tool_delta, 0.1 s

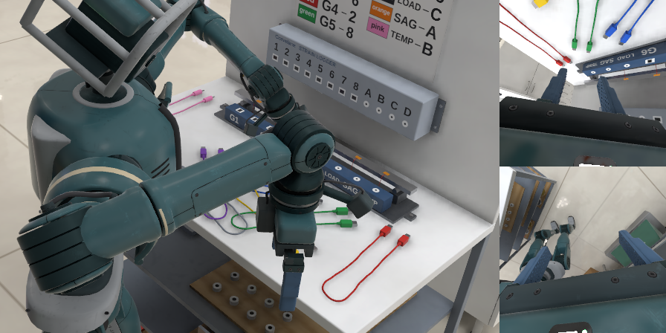R 104 679 749, 0 100 0, 5 0 -100, 110. L 215 910 1402, 57 82 0, -1 1 100, 50. Base. Camera 1090, 5 56 82, 100 -8 0

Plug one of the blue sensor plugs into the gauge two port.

R500500500500500500500 L517541535499491499500 B500500500
